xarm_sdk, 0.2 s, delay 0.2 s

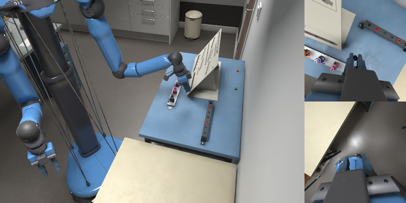R 399 -280 188, 24 -5 -97, -20 -98 0, 40. L 420 532 175, 24 26 -94, 74 -67 0, 14. Base. Camera 1067 -228 1067, -56 43 -71, 64 77 -4
right.set_servo_cartesian([398.7, -280.0, 187.6, 179.9, -14.3, -11.6])
right.set_gripper_position(363)
left.set_servo_cartesian([420.1, 532.5, 175.3, 179.8, -20.6, 47.9])
left.set_gripper_position(122)
base.move(0.0, 0.0, 0.0)

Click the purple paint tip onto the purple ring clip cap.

right.set_servo_cartesian([398.5, -280.0, 187.8, 179.9, -14.3, -11.6])
left.set_servo_cartesian([329.9, 567.3, 159.3, 180.2, -23.8, 56.9])
left.set_gripper_position(0)
base.move(0.1, 0.0, 0.0)
